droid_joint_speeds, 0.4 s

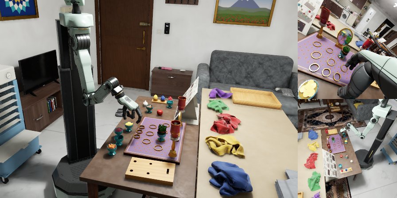R joints -13 9 123 16 -96 -16, 534 185 932, -1 4 -100, 80 60 2, 76, tips 20 9 149, 31 104 150, 8 103 150, -13 48 79. Torso joints 645. Base. Camera 1737 -414 1642, -79 47 -39, 50 87 5

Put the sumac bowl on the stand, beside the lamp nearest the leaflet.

[0.30, -0.46, 0.26, 0.09, 0.15, -0.34, 0.34, 0.000, 0.000, 0.000, 0.000, 0.000, 0.000, 0.000, 0.000, 0.000, 0.000, 0.000, 0.000, 0.000, 0.000, 0.000, 0.000]
